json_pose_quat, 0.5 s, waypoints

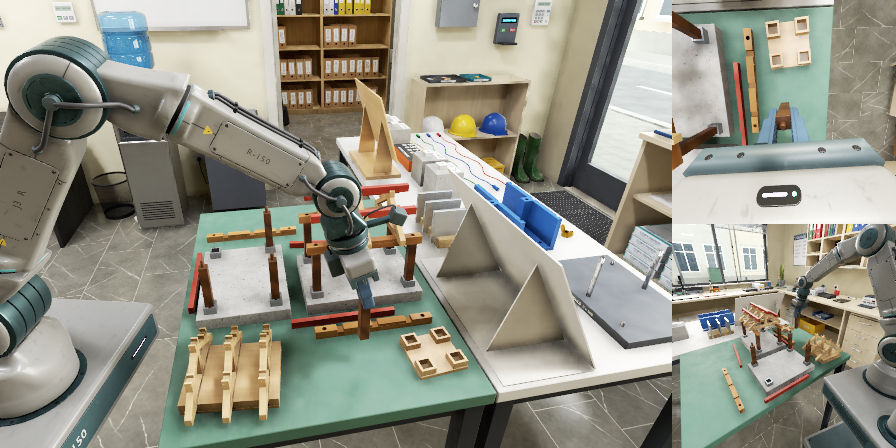R 618 136 161, 24 9 -97, 32 -95 0, 17. Base. Camera 606 -452 637, -6 87 -49, 100 7 0
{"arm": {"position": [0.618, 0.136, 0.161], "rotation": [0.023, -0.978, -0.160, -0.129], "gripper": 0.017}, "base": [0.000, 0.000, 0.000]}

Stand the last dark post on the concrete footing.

{"arm": {"position": [0.439, 0.198, 0.180], "rotation": [0.020, -0.981, -0.149, -0.124], "gripper": 0.000}}
